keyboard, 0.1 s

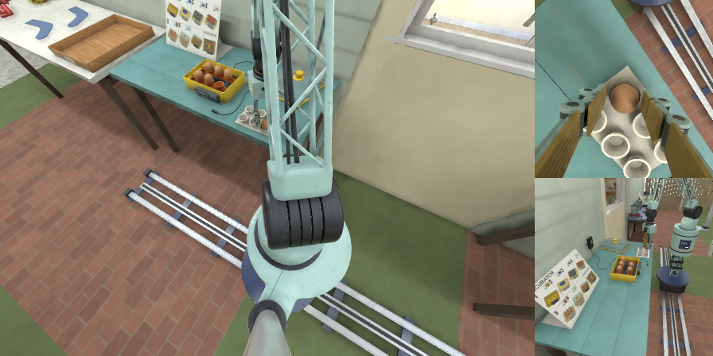R -7 684 687, 0 100 0, -96 0 -28, 56. Base. Camera 736, 0 87 49, 100 0 0

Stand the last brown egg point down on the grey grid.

> f1 s1 x16
